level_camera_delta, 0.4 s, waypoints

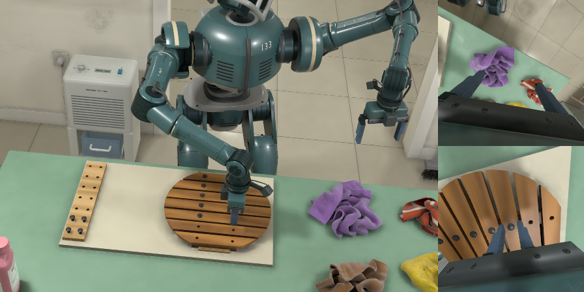R 132 1383 1281, 1 100 0, -7 0 -100, 27. L 544 1200 1450, 0 100 0, 98 0 18, 110. Base. Camera 2218, 4 66 75, 100 -6 0

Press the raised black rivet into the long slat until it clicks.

R499493486 L500500500 B500500500
